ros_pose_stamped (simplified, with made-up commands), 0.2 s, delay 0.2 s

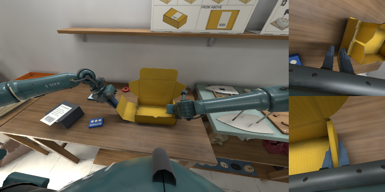R 501 -106 26, 62 4 -78, 6 -100 -1, 9. L 449 216 76, 8 -42 -90, 7 -90 43, 15. Base. Head 8 42. Camera 110 12 473, 74 10 -67, 14 -99 0
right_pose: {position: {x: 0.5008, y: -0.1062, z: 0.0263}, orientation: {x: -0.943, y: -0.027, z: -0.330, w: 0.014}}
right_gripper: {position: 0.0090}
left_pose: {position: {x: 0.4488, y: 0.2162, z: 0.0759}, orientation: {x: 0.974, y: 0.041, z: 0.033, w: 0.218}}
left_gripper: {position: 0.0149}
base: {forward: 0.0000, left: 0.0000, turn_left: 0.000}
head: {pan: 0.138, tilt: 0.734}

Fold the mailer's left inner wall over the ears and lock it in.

right_pose: {position: {x: 0.5007, y: -0.1067, z: 0.0133}, orientation: {x: -0.942, y: -0.028, z: -0.335, w: 0.016}}
right_gripper: {position: 0.0000}
left_pose: {position: {x: 0.4622, y: 0.1844, z: 0.1015}, orientation: {x: 0.969, y: 0.046, z: 0.057, w: 0.235}}
left_gripper: {position: 0.0365}
base: {forward: 0.0000, left: 0.0001, turn_left: 0.000}
